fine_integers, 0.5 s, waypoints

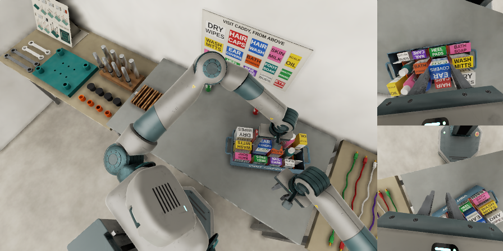R 444 -240 1002, 0 1 -100, 11 99 1, 37. L 590 -66 962, 0 0 -100, -62 78 0, 64. Base. Camera 116 -85 1890, 27 33 -90, 73 -68 -3
44422,-23967,100222,1735,31357,105,3721,58974,-6600,96162,-10326,29656,6,6353,0,0,0

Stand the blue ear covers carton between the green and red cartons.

44450,-23974,100209,1737,31361,96,3721,59049,-6619,89846,-10467,29622,24,6114,0,2,3
